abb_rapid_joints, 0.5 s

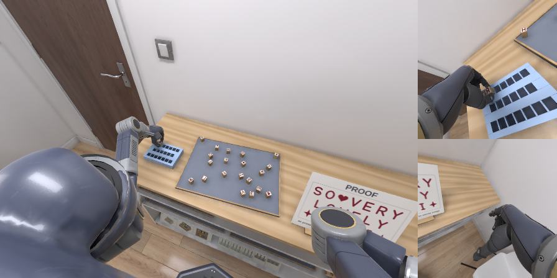R joints -13 59 71 127 -42 -99 -45, 334 -444 257, 0 0 -100, 68 -73 0, 72, tips 15 -12 123, 15 106 124, 6 44 75, -10 40 66, -22 39 60. L joints 68 33 -25 67 34 -66 -36, 457 563 46, 0 0 -100, -98 -20 0, 5, tips 16 -34 124, 16 -62 125, 7 -45 64, -10 -42 58, -21 -41 52. Torso joints 640. Base. Head 32 47. Camera 101 43 701, 58 36 -73, 53 -85 0
T_ROB_R: MoveAbsJ [-13.2,58.6,70.9,127.3,-42.5,-98.7,-45.5], vmax, fine, tool0;
T_ROB_R: g_MoveTo 71.9;
T_ROB_R: Set_thumb [15.1,-12.3,123.0];
T_ROB_R: Set_index [15.3,105.5,123.8];
T_ROB_R: Set_middle [6.0,43.8,74.6];
T_ROB_R: Set_ring [-9.8,40.4,66.3];
T_ROB_R: Set_little [-21.7,39.1,60.1];
T_ROB_L: MoveAbsJ [68.1,32.5,-25.4,67.4,34.5,-66.0,-36.2], vmax, fine, tool0;
T_ROB_L: g_MoveTo 4.8;
T_ROB_L: Set_thumb [16.0,-33.7,124.0];
T_ROB_L: Set_index [15.6,-62.4,124.9];
T_ROB_L: Set_middle [7.0,-44.6,64.2];
T_ROB_L: Set_ring [-9.9,-42.2,57.5];
T_ROB_L: Set_little [-21.4,-40.7,52.3];
Set_torso [639.7];
Set_base [0.0,0.0,0.0];
Set_head [32.1,47.1];

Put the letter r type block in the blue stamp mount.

T_ROB_R: g_MoveTo 71.7;
T_ROB_R: Set_thumb [14.9,-12.0,123.1];
T_ROB_R: Set_index [15.6,105.6,124.2];
T_ROB_R: Set_middle [6.0,43.9,74.7];
T_ROB_R: Set_ring [-9.8,40.6,66.5];
T_ROB_R: Set_little [-21.3,39.8,60.8];
T_ROB_L: g_MoveTo 8.9;
T_ROB_L: Set_thumb [15.8,-30.5,124.4];
T_ROB_L: Set_index [15.2,-65.7,125.3];
T_ROB_L: Set_middle [6.9,-44.6,65.0];
T_ROB_L: Set_ring [-10.0,-42.4,57.4];
T_ROB_L: Set_little [-21.1,-40.7,52.2];
